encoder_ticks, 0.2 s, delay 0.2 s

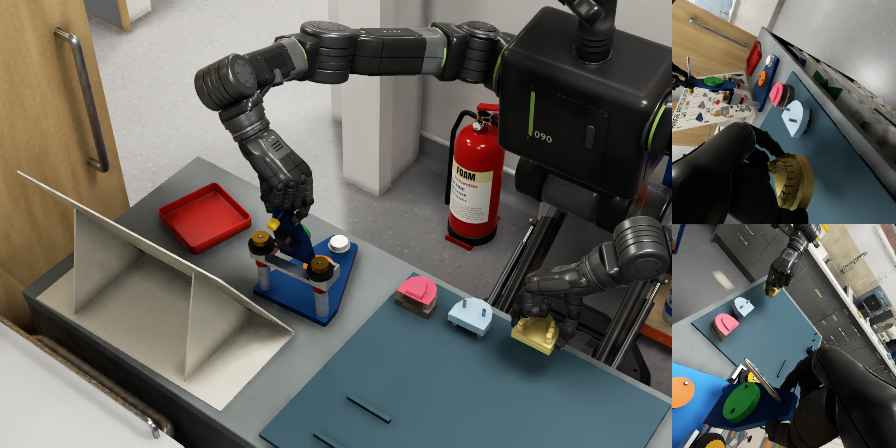R joints 117 29 -85 39 126 -97 -78, 614 -226 229, 17 1 -99, -8 100 0, 20, tips 15 22 124, 14 69 125, 6 45 63, -10 43 56, -22 42 51. L joints 102 60 -83 113 102 -56 -45, 487 163 90, 42 0 -91, -1 100 0, 41, tips 15 -8 124, 16 -83 125, 6 -44 64, -9 -41 58, -21 -41 52. Torso joints 214. Base. Camera 1465 540 1293, -57 -45 -69, -60 80 -2
3375,2377,1078,2492,3477,949,1163,20,15,22,124,14,69,125,6,45,63,-10,43,56,-22,42,51,3205,2730,1100,3338,3207,1413,1535,41,15,-8,124,16,-83,125,6,-44,64,-9,-41,58,-21,-41,52,214,0,0,2048

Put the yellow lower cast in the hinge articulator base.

3374,2380,1079,2497,3478,952,1165,5,18,46,117,18,47,118,6,45,63,-10,42,56,-21,42,51,3228,2534,1067,3308,3068,1446,1753,26,16,-27,122,16,-66,124,6,-45,63,-10,-44,55,-22,-42,51,214,0,0,2048
